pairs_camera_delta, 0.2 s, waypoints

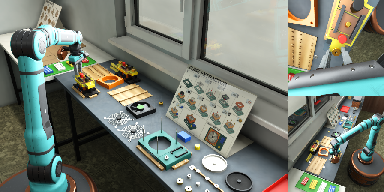R -410 -150 1894, 2 87 50, -36 47 -81, 33. Base. Camera 894, -2 -87 -49

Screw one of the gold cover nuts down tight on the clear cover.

position x=+0 y=+0 z=+0 rotation rx=-0.7 ry=-31.7 rz=-18.0 | base forward=+0 left=+0 turn_left=+0.0
